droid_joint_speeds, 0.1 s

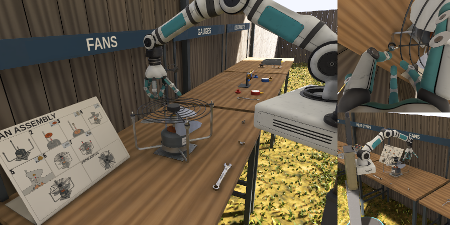R joints -19 50 65 0 65 -82, 702 229 218, 0 0 -100, -20 98 0, 29, tips 0 -20 145, 113 -36 129, 14 20 146, -14 19 146, -113 -36 129. Torso joints 791. Base. Camera -226 779 526, 78 -52 -35, -57 -82 -6

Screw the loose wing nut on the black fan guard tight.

[0.05, -0.17, 0.30, -0.05, -0.15, 0.28, 0.80, 0.000, 0.000, 0.000, 0.000, 0.000, 0.000, 0.000, 0.000, 0.000, 0.000, 0.000, 0.000, 0.000, 0.000, 0.000, 0.000, 0.002, 0.003, 0.01]
